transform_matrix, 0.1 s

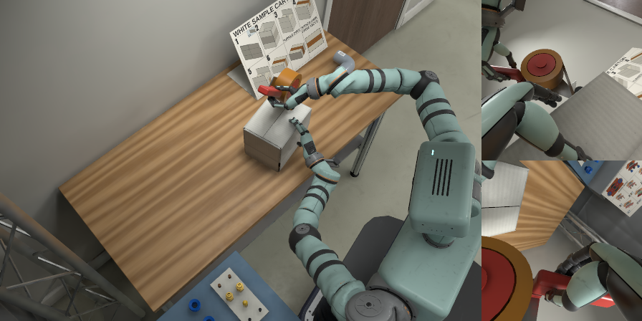R 604 -213 353, 96 -9 -27, 0 95 -30, 18, tips 12 22 104, 18 51 104, 4 56 106. L 532 -249 149, 80 -38 -47, -43 20 -88, 81, tips 13 10 103, 18 -89 104, 3 -89 105. Base. Camera 173 512 1419, 31 -38 -87, -81 -58 -4
right matrix: -0.281 0.003 0.960 0.604 -0.290 0.953 -0.088 -0.213 -0.915 -0.303 -0.267 0.353; gripper: 0.018; thumb: 0.012 0.022 0.104; index: 0.018 0.051 0.104; middle: 0.004 0.056 0.106
left matrix: -0.429 -0.426 0.796 0.532 -0.903 0.202 -0.378 -0.249 0.001 -0.882 -0.472 0.149; gripper: 0.081; thumb: 0.013 0.010 0.103; index: 0.018 -0.089 0.104; middle: 0.003 -0.089 0.105
base: 0.000 0.000 0.000

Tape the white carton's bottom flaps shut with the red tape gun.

right matrix: -0.282 0.003 0.959 0.605 -0.276 0.958 -0.084 -0.213 -0.919 -0.288 -0.269 0.352; gripper: 0.003; thumb: 0.028 0.059 0.086; index: 0.017 0.037 0.098; middle: 0.004 0.037 0.097
left matrix: -0.429 -0.430 0.794 0.532 -0.903 0.203 -0.378 -0.249 0.001 -0.879 -0.476 0.136; thumb: 0.013 0.010 0.104; index: 0.018 -0.088 0.104
